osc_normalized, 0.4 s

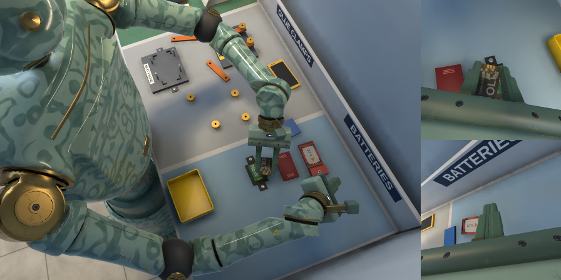R 667 -62 928, 54 62 -57, 47 -79 -41, 0. L 487 -26 905, -2 -71 -70, -100 3 0, 33. Base. Camera 421 -318 1753, -11 40 -91, 99 9 -8

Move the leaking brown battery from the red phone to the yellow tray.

[0.018, -0.031, 0.014, 0.000, 0.000, 0.000, -0.01, -0.573, -0.252, 0.019, -0.004, -0.004, -0.426, 0.51, 0.000, 0.000, 0.000]
